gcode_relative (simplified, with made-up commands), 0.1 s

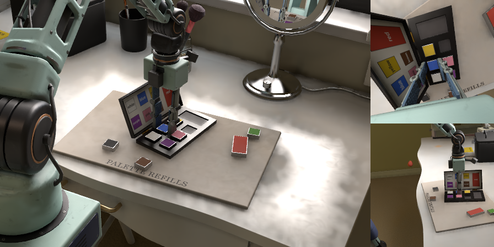R 592 6 43, 0 -1 -100, -21 -98 1, 35. Base. Camera -464 -467 812, 77 31 -55, 39 -92 5

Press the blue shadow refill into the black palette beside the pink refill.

G91 G1 X-1.0 Y0.3 Z5.0
